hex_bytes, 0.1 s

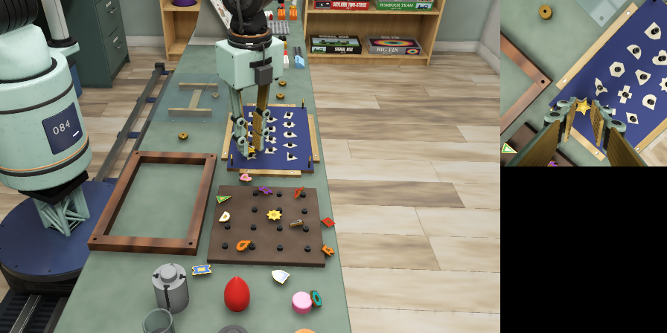R 1 540 825, 1 100 0, 84 0 54, 28. Base. Camera 589, 0 60 80, 100 0 0

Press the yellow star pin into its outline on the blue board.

8007FF822800800800FFF800800800
